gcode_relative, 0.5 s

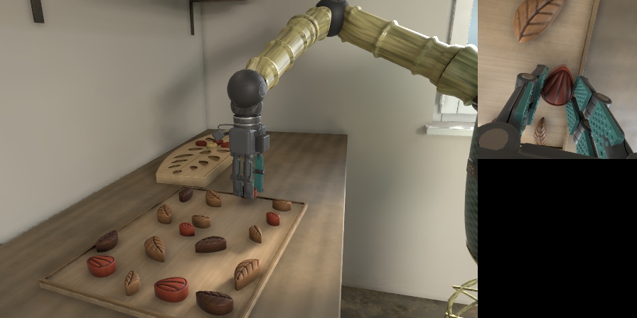R 659 -22 50, 0 0 -100, -28 -96 0, 36. Base. Camera 465 766 362, 25 -92 -29, -97 -26 -2

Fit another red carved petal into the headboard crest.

G91 G1 X59.2 Y-85.1 Z37.7 A0.1 B-0.2 C-14.1 S26.6
